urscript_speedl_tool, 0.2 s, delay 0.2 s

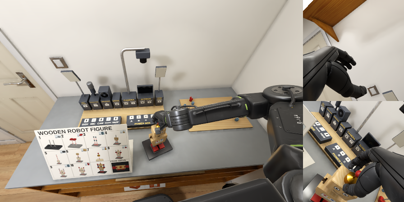R 30 519 307, -11 99 -4, -39 0 92, 33, tips 12 15 104, 21 60 105, 4 62 105, -8 34 52, -18 33 47. L -441 169 242, 1 59 80, 26 77 -58, 50, tips 13 -8 104, 17 -71 106, 3 -70 105, -11 -71 102, -23 -72 92. Base. Head -12 48. Camera 1599, 0 74 67, 100 0 0

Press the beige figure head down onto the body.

speedl(in_tool([0.001, -0.001, 0.000, 0.00, 0.00, 0.00]), a=5) # right
rq_move(160) # right
set_thumb([0.000, 0.000, 0.000]) # right
set_index([0.000, 0.000, 0.000]) # right
set_middle([0.002, -0.009, -0.001]) # right
set_ring([0.000, 0.000, 0.000]) # right
set_little([0.001, -0.001, 0.005]) # right
speedl(in_tool([0.000, 0.000, 0.000, 0.00, 0.00, 0.00]), a=5) # left
rq_move(98) # left
set_thumb([0.000, 0.000, 0.000]) # left
set_index([0.000, 0.000, 0.000]) # left
set_middle([0.000, 0.000, 0.000]) # left
set_ring([0.000, 0.000, 0.000]) # left
set_little([0.000, 0.000, 0.000]) # left
set_base([0.000, 0.000, 0.00])
set_head([0.00, 0.00])
